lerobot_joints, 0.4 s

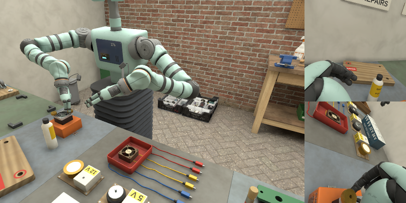R joints 83 40 -83 111 71 -61 65, 430 32 101, -1 -1 -100, 63 78 -2, 9, tips 11 24 104, 14 54 105, 6 36 54. L joints 11 59 4 124 101 -64 68, 435 228 218, 1 -82 -58, -100 -1 0, 73, tips 13 4 105, 18 -82 106, 4 -82 105. Torso joints 285. Base. Camera 889 740 544, -78 -44 -45, -50 86 3
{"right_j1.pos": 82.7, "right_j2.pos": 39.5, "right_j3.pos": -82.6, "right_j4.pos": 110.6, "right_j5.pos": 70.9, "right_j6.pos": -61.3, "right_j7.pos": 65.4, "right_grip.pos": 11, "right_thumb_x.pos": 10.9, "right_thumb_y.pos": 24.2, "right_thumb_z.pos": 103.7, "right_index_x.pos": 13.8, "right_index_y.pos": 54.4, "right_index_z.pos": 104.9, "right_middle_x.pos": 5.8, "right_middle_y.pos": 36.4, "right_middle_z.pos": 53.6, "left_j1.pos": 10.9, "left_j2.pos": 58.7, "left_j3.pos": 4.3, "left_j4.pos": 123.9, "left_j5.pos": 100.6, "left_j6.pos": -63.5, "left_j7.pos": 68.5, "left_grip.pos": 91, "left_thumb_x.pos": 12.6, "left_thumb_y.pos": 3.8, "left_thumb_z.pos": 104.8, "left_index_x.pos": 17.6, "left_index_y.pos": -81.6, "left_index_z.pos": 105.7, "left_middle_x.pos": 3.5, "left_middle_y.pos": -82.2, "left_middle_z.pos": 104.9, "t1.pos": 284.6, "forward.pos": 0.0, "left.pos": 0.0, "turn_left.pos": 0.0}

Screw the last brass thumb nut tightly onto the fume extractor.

{"right_j1.pos": 88.1, "right_j2.pos": 26.5, "right_j3.pos": -85.8, "right_j4.pos": 109.3, "right_j5.pos": 79.5, "right_j6.pos": -106.1, "right_j7.pos": 140.1, "right_grip.pos": 0, "right_thumb_x.pos": 16.3, "right_thumb_y.pos": 44.8, "right_thumb_z.pos": 96.8, "right_index_x.pos": 15.7, "right_index_y.pos": 34.4, "right_index_z.pos": 97.1, "right_middle_x.pos": 5.8, "right_middle_y.pos": 37.5, "right_middle_z.pos": 52.8, "left_j1.pos": 10.9, "left_j2.pos": 58.7, "left_j3.pos": 4.3, "left_j4.pos": 123.8, "left_j5.pos": 100.7, "left_j6.pos": -63.5, "left_j7.pos": 68.4, "left_grip.pos": 91, "left_thumb_x.pos": 12.7, "left_thumb_y.pos": 3.8, "left_thumb_z.pos": 104.8, "left_index_x.pos": 17.6, "left_index_y.pos": -82.3, "left_index_z.pos": 105.2, "left_middle_x.pos": 3.6, "left_middle_y.pos": -82.0, "left_middle_z.pos": 104.9, "t1.pos": 284.6, "forward.pos": 0.0, "left.pos": 0.0, "turn_left.pos": 0.0}
